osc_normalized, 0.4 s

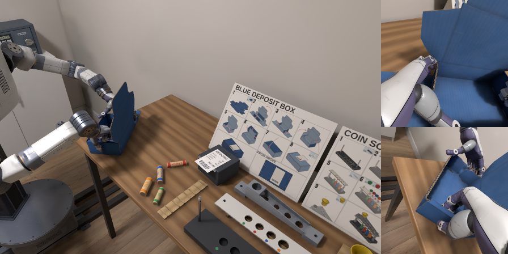R 553 -109 816, 1 0 -100, 6 100 1, 5, tips 15 37 123, 23 58 124, 6 57 124, -10 43 55, -22 42 51. L 575 80 830, 7 -78 -62, -99 -15 8, 96, tips 22 35 108, 21 -127 110, 4 -126 112, -12 -121 112, -28 -116 93. Base. Camera 962 -979 1553, -3 81 -58, 100 4 0

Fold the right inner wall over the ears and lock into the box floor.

[0.000, 0.001, -0.006, 0.000, 0.000, 0.000, 1.00, 0.000, -0.007, 0.002, 0.000, 0.007, -0.001, 0.000, 0.000, 0.000, 0.000, 0.000, 0.000, 0.000, 0.000, 0.000, 0.000, 0.000, 0.000, 0.000, 0.000, 0.000, -1.00, -0.002, 0.006, -0.002, 0.000, 0.000, 0.000, 0.000, 0.000, 0.000, 0.000, 0.000, 0.000, 0.000, 0.000, 0.000, 0.000, 0.000, 0.000]
